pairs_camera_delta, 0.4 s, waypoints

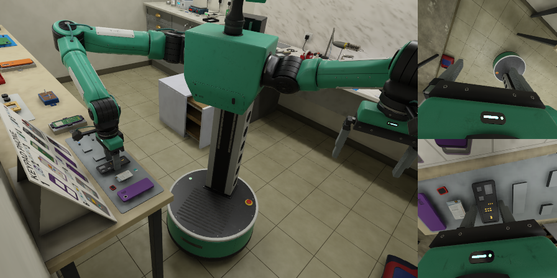R -342 82 923, -8 81 58, -68 -47 56, 52. L 337 46 553, -9 81 58, -90 -32 30, 110. Base. Camera 1521, 9 -81 -58

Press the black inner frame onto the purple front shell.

R: position x=+0 y=+1 z=+1 grip=-7 | L: position x=+0 y=+0 z=+0 rotation rx=-0.1 ry=+0.0 rz=+0.0 | base forward=+0 left=+0 turn_left=+0.0
